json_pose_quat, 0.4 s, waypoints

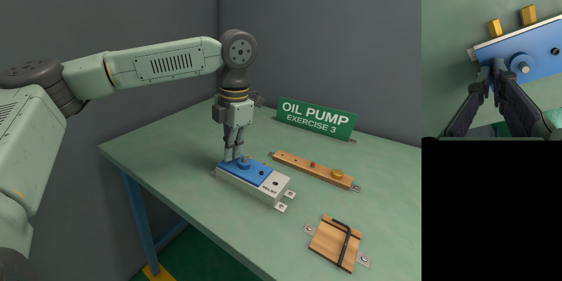R 666 -173 66, 0 0 -100, -79 -61 0, 4. Camera 221 -183 373, 85 12 -52, 13 -99 -1
{"arm": {"position": [0.666, -0.173, 0.066], "rotation": [0.001, -0.898, 0.440, 0.000], "gripper": 0.004}}

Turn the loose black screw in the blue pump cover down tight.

{"arm": {"position": [0.667, -0.175, 0.066], "rotation": [0.001, -0.626, 0.780, 0.001], "gripper": 0.000}}
